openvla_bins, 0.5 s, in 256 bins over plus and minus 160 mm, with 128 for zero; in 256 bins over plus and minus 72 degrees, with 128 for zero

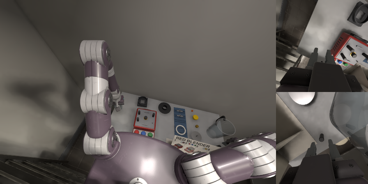R 651 416 794, -9 53 84, 65 -61 45, 42. L -145 115 795, 1 59 81, 100 -7 4, 28. Base. Camera 961, 0 -59 -81

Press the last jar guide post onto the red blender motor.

125 132 137 129 129 128 113 128 128 128 128 128 128 75 128 128 128
